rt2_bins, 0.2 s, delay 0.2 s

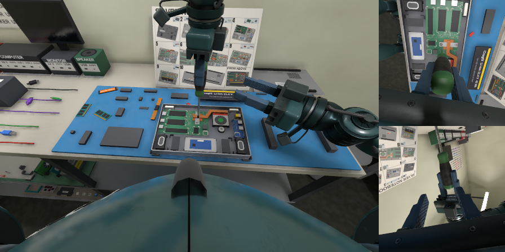R 401 -132 211, 57 82 0, -82 57 0, 50. L 452 -31 208, 0 -1 -100, 97 -25 1, 29. Base. Head 0 52. Camera 105 0 440, 62 0 -78, 0 -100 0

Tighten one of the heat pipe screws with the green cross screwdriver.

0 128 128 128 128 128 128 138 129 128 128 126 128 130 227 128 128 128 128 128
